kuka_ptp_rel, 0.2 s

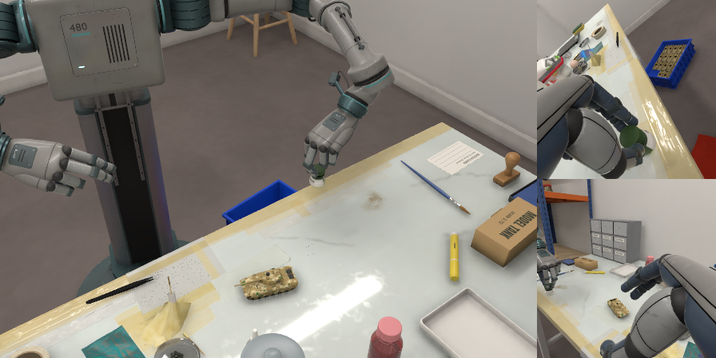R joints 136 54 36 108 20 -38 -40, 510 -59 987, -23 67 -71, 75 59 31, 64, tips 15 8 122, 24 87 123, 6 87 123, -9 32 79, -18 33 70. L joints 96 92 76 97 -29 -81 -50, 447 385 836, -1 -7 -100, -38 92 -6, 21, tips 15 -28 122, 24 -63 123, 6 -66 123, -8 -29 65, -17 -31 56. Torso joints 720. Camera 1303 -7 1565, -74 24 -63, 32 95 -1

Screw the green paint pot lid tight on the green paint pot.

R: PTP_REL {A1 -6.38, A2 -2.60, A3 1.98, A4 -3.66, A5 7.28, A6 -5.08, A7 6.85}
R: GRIP(60.3)
R: SET_thumb({thumb_x 0.1, thumb_y 0.9, thumb_z 0.0})
R: SET_index({index_x -0.5, index_y -2.9, index_z 0.8})
R: SET_middle({middle_x -0.4, middle_y -3.2, middle_z 0.1})
R: SET_little({little_x -0.1, little_y -0.5, little_z -1.5})
L: PTP_REL {A1 2.90, A2 1.73, A3 2.24, A4 2.48, A5 3.88, A6 -0.50, A7 10.51}
L: GRIP(6.5)
L: SET_thumb({thumb_x 0.0, thumb_y -4.2, thumb_z -1.4})
L: SET_index({index_x -0.4, index_y 1.6, index_z -0.2})
L: SET_middle({middle_x 0.1, middle_y 1.4, middle_z -0.5})
